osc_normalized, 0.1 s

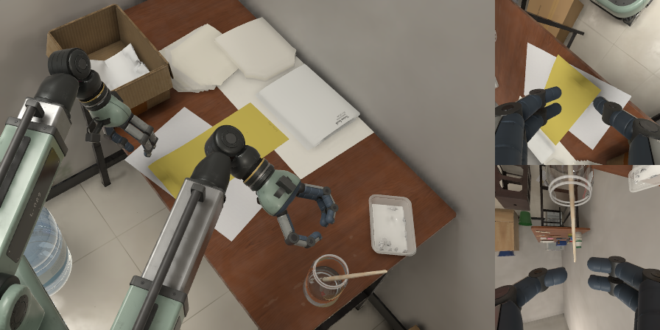R 613 -56 230, 32 -88 -34, 94 34 0, 22, tips 0 -20 130, 12 19 131, -12 19 131. L 460 362 126, 29 -39 -87, -46 75 -48, 40, tips 0 29 145, 12 -28 147, -12 -28 147. Camera 168 -281 1155, 38 39 -84, 79 -61 8

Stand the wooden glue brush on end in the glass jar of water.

done
